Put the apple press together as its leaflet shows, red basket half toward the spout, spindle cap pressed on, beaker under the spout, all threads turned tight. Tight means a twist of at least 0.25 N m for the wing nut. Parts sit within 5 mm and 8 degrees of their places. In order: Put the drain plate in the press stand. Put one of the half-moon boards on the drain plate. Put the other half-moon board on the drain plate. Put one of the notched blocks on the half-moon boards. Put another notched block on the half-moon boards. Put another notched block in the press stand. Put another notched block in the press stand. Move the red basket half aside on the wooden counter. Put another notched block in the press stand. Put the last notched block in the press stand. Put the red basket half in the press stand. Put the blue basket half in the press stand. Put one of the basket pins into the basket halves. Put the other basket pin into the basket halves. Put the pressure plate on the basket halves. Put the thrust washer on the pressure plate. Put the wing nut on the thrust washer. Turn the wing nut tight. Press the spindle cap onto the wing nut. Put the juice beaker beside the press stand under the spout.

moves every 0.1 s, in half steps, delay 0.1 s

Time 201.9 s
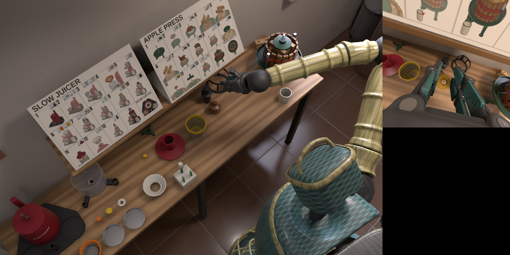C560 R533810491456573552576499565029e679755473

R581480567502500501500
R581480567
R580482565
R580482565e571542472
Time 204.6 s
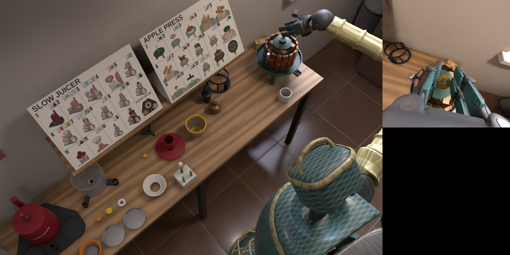C560 R601811564456573553576499565029e720785457

hold
hold
R498500501
R496504501e501508502
R495506504
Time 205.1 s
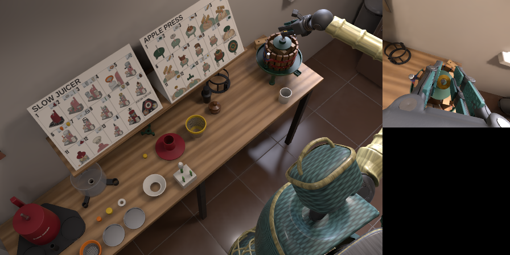C560 R601811564456573553576499565029e719785458

R497508503
R496508501
R498508499
R498508499
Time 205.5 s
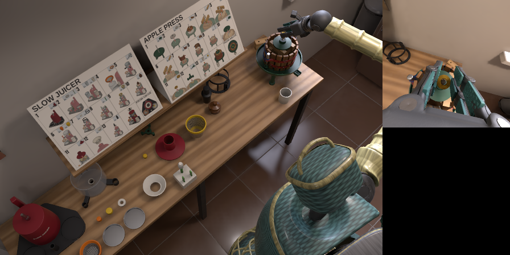C560 R601813565456573553576499565029e719786458

R500510500
R499512498
R499510498
R499508498
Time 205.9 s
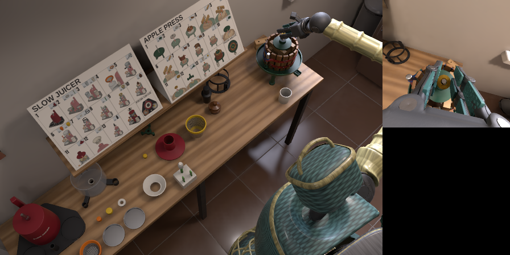C560 R600816565456572553576499565029e719786458

R499510498
R499510498
R499510498
R499510496
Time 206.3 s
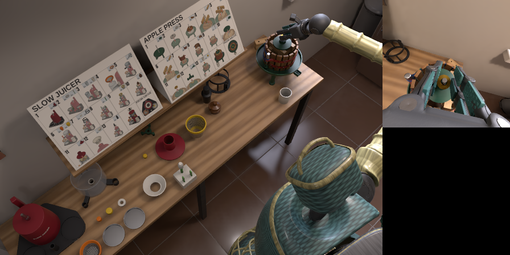C560 R601818565456572553576500565029e719787458

R499510496500500500500
R499510498
R501510498
R499506498
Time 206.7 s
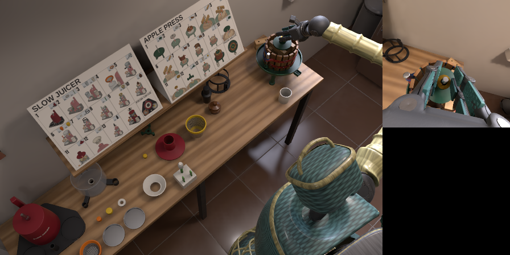C560 R601821565455572553576500565029e720788458

R499498498
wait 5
R499498498500500500515
hold
hold
hold
hold
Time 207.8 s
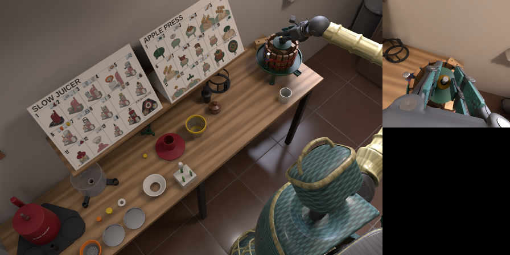C560 R601821565455572553576500565029e720788458

hold
hold
hold
R499498496
R504482493
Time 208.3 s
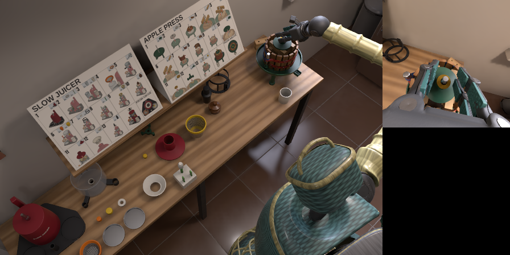C560 R601820565455572553576500565044e720788458

R508462485
R497452468498500499500
R482452451495500495500
R459464434492498492500
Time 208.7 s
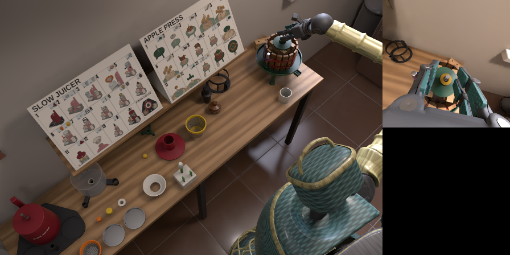C560 R600812559456574551576500565044e721786456

R439478421492494492540
R424500421494486493500
R420522429497480497500e478486517
R418536435498478499500e473494522
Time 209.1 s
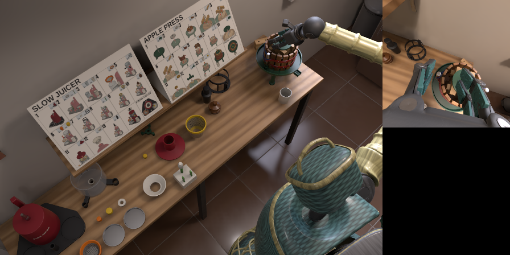C560 R586811542456578545570499571082e717781459

R417540438498476501500
R414540436500474500500
R416538436500474500500
R416540436501474502500e460494528
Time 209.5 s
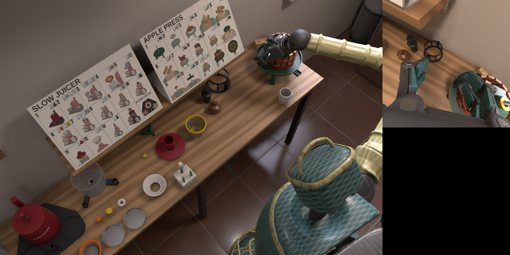C560 R567820529449578536556499583084e710778464

R417540438499474502500e458494528
R417540438498474501500e452490530
R416538436500474500500e448490531
R416538436501474502500e444492532
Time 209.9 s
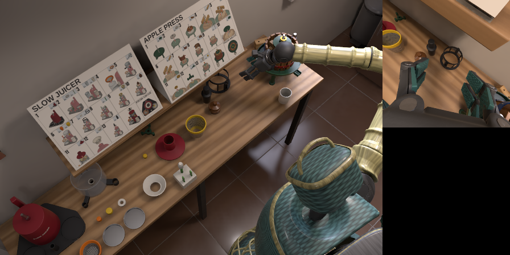C560 R549829515443578525539499592084e699776471

R417538438501476502500e441494533
R413538441501476504500
R410536444500476506500
R409534446501474510500e432508533
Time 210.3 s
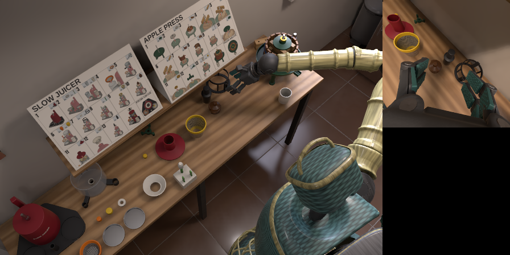C560 R530837503438577514521499598084e685774478

R407532449501476512500e432516533
R406530451502476514500e430520532
R404528454502476516500e427524530
R401528457501478518500e427532530
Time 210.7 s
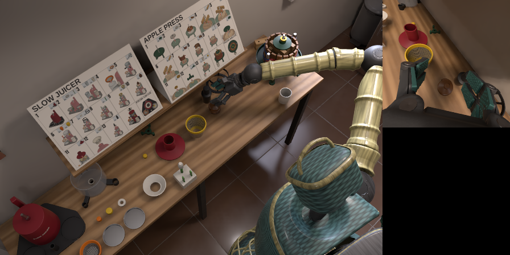C560 R510844492429571503503499600084e669778485

R402528459499478519500e423540529
R402528459499478519500e424548527
R402528459499478519500e424560525
R401530463498478517500e421574524
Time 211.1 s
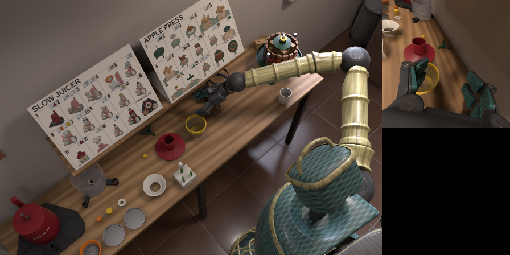C560 R488850482421561489486499599084e652788491

R400532469497478513500
R400536476498480509500
R400540482499484504500e405576507
R399544488501486498500e399566501
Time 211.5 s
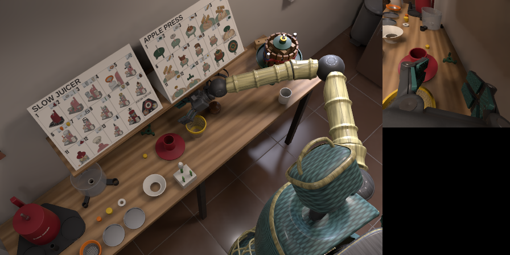C560 R466857476421556476471500596084e632804494

R401548496504486493500
R405548501506488490500
R413544507507490488500
R433536506505492488500
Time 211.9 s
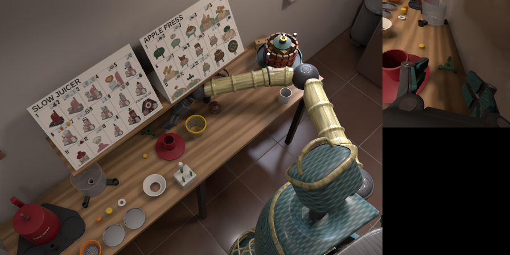C560 R446868476428563470461499592084e607813492

R454526504504496491500
R476514504
hold
R501500502502500499500
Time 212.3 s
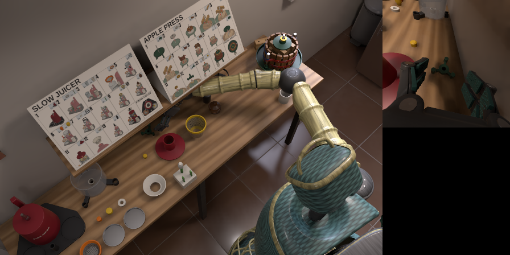C560 R440871477432566469459500591084e599814490

hold
R498500499500500500497
R487506491e491510496
R474514482e475512492
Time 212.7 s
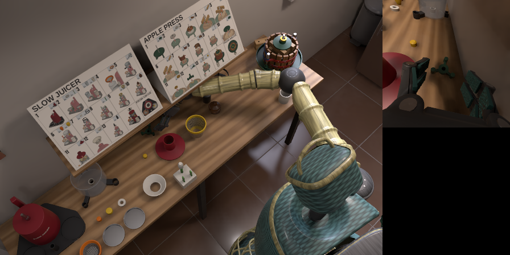C560 R439872476432566470459499591081e598814490

R469522477e468516490
R472528481499498498500e472518489
R484528488
R492528494
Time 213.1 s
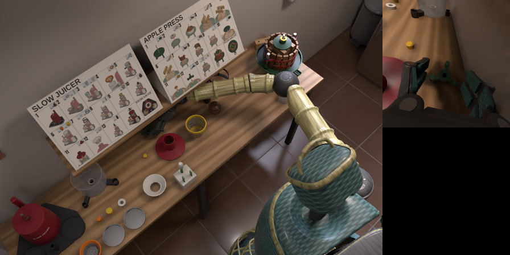C560 R433877472433567468458500591081e591818488

R498516499
hold
hold
R500500500502500499474
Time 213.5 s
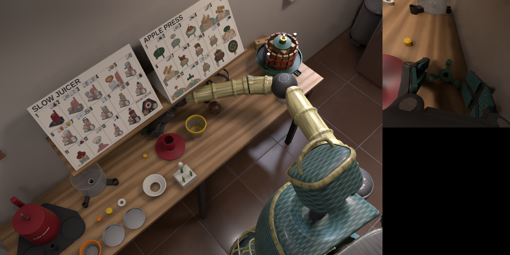C560 R433880472433567469458500591081e591819487

R500500500
hold
hold
hold
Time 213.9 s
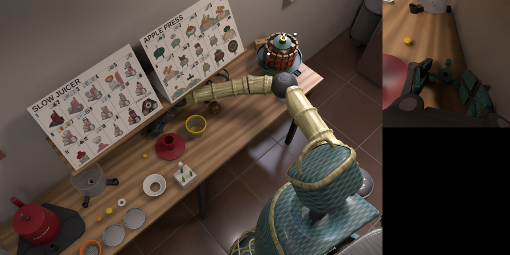C560 R433880472433567469458500591070e591818487

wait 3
R502500499
hold
hold
R511478503499500502500
R524456506497502505500
R552444509496504507500e568480521
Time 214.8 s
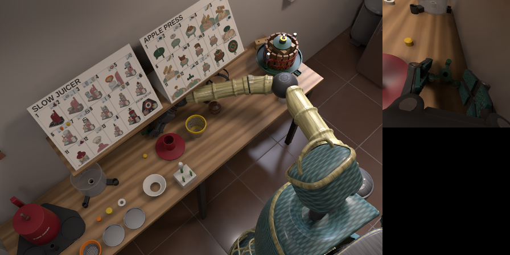C560 R435877473432566469458500591070e595816489

R579448507493506512500e602490526
R594448511492508515500e621492525
R598446510494508514500e621492519
R597448507495508512500
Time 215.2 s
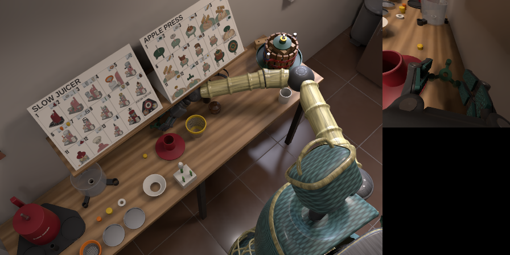C560 R452866475424559471464500593070e619813494

R597448507495508512500
R599452512496508509500
R600456518498510507500e611478495
R598460525499510502500e607478489
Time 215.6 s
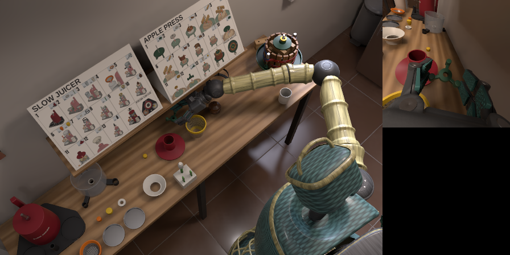C560 R473855477418552475471500596070e644806494

R598468533499510498500e604478486
R598470541501512496500e600474481
R598474546500512494500e597478477
R596480546500512494500
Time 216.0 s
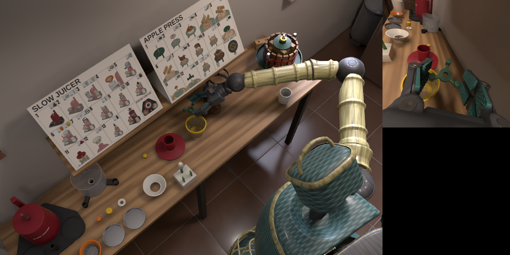C560 R495848485417553483480500598070e666801490

R596476548500512494500
R596476548500512492500
R594474549500512492500e582490465
R593474551500512494500e579500464
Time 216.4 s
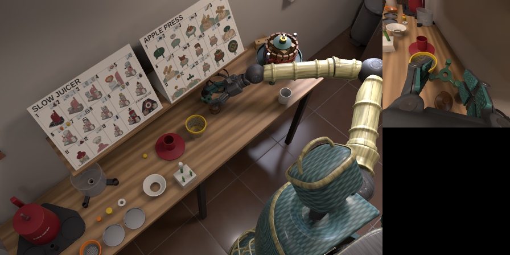C560 R516843496418557491489501599070e685797482

R592472556500510494500e575500463
R591468558500510494500e570496462
R587466559501510496500e563502464
R585464562501510496500e557502466
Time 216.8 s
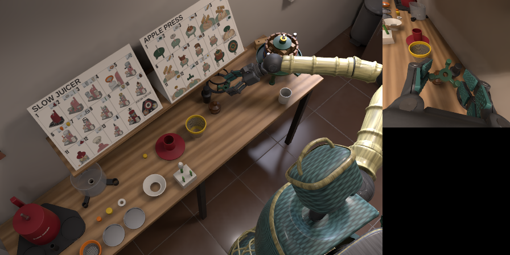C560 R536837508420560498497500600070e701797474

R584464564501510496500e549500468
R582464565501510496500e545502469
R580460565499510498500
R580460565499510498500
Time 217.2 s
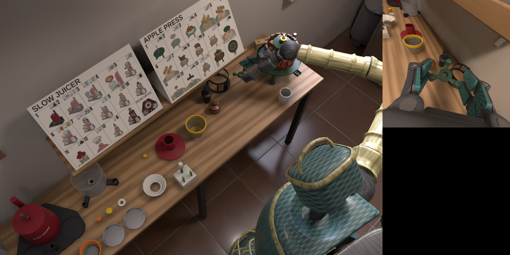C560 R555829522422562504505500600070e711798467

R582460565501510496500
R581460563501510496500
R580462563499510498500
R580460565499510498500e522504482
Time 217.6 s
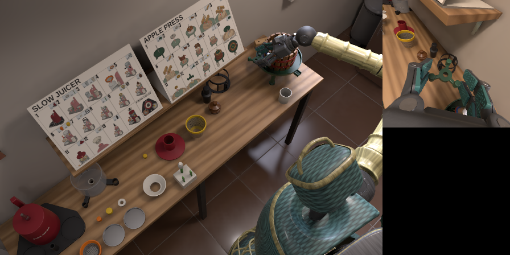C560 R575819538424564510513500599070e717797462

R580460565501510498500e519508485
R580462563501510496500
R580462563499510496500
R577462560499510498500
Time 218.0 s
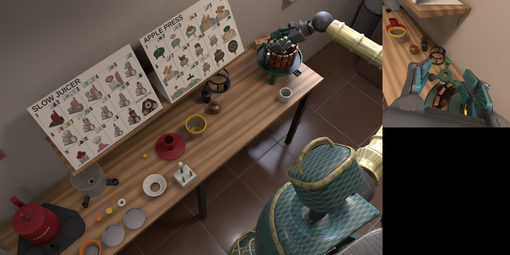C560 R591812550426565514519500598070e720797459

R569466554501508498500
R553474541501508498500
R532482526
R514490513
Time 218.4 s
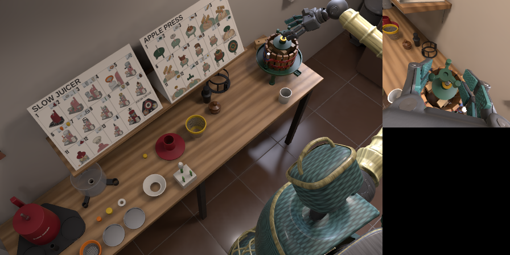C560 R605806561427566519525500597070e721796458

hold
hold
hold
hold
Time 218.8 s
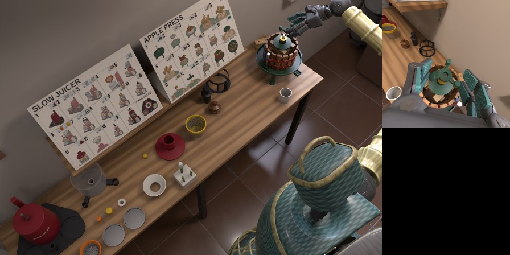C560 R606805562428566519525500597070e721796459

hold
R495496495
R495496495
hold
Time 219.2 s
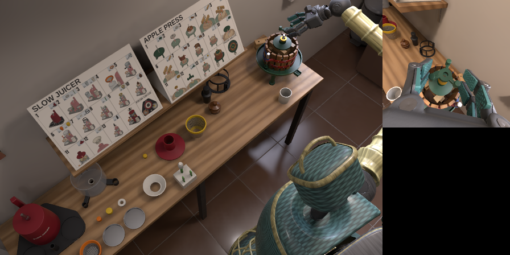C560 R605805562428566519525500597070e720796459

hold
hold
R497516505
R495530512
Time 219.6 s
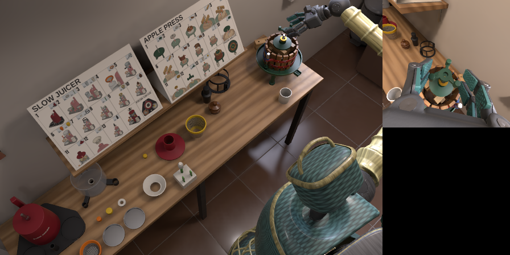C560 R605805562428566519525499597070e720796459

R496532509
R499520502
R499506496
R497500497
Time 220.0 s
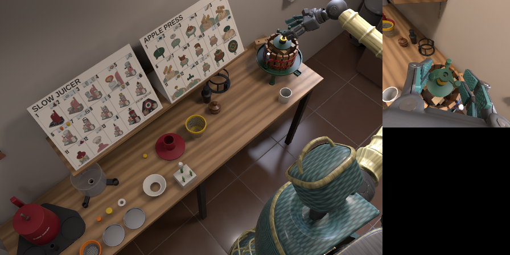C560 R605812564428566519525500597070e720797459

hold
hold
hold
hold
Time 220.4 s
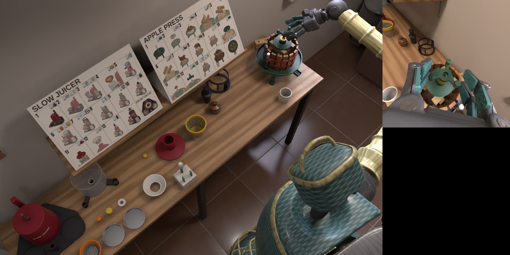C560 R605812564428566519525500597070e720797459

R497500497
R498504499
R499508498
R502508499
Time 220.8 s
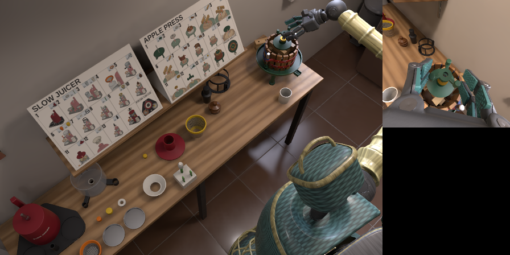C560 R604813563428566519525500597070e720797459

R502508499
R502508499
R502506499
R499498498
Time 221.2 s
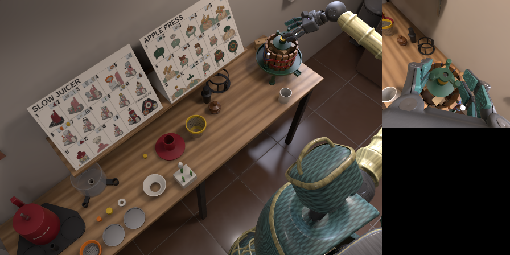C560 R604814563427566519525499597070e721797459

hold
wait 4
R499498496499514498500
R498498494499526498500
R498500492500530500500
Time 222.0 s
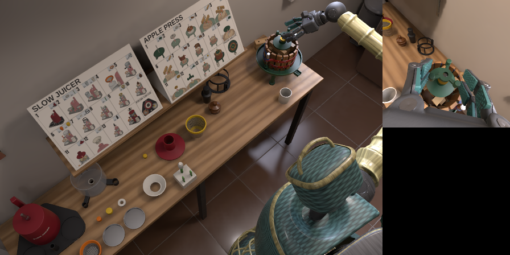C560 R604814563430567527535499594070e722797457

R498500492498530501500
R498500492498530501500
R498500492498530501500
R496500493498530501500
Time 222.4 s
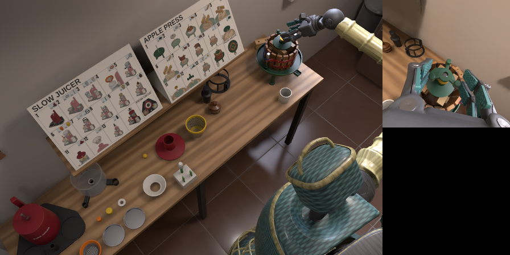C560 R604814562437566541554499584070e725798455

R496500493498528501500
R496500493498528501500
R495500491498528501500
R496500493498516501500
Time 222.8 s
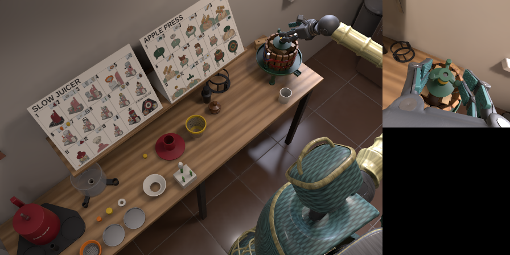C560 R603814562449566555572499569070e725797454

R498500494498504501500
hold
hold
R499498498500500500500
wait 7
R499498498500500500520
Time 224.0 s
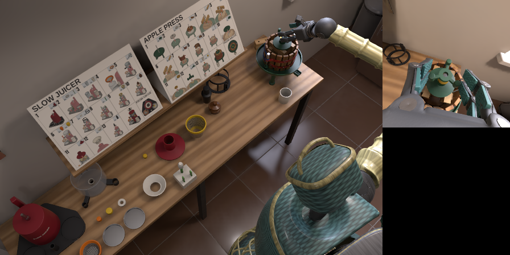C560 R603814562451566557576499565070e725797454

hold
hold
hold
hold
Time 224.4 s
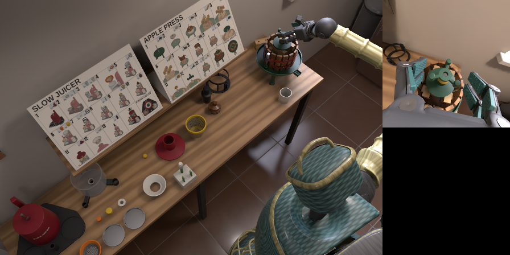C560 R603814562451566557576499565090e725797454

R498488499
R497472497498500501500
R496468495495492497500
R497476497494480493500
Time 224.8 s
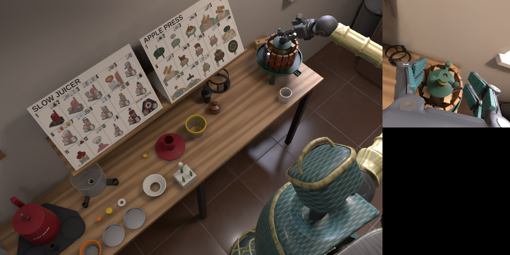C560 R603810561450567555574500567090e724795455

R496486501491468490500
R496496501488458487500
R496500501489454484500
R494500500491452484500
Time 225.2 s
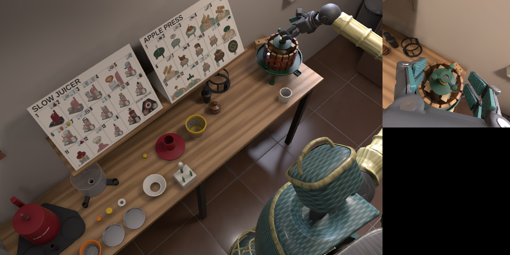C560 R602808561444576534551500586090e719792459

R494500500493452483500
R496502499493454481500e454484535
R496502501495454481500
R496502501497452480500
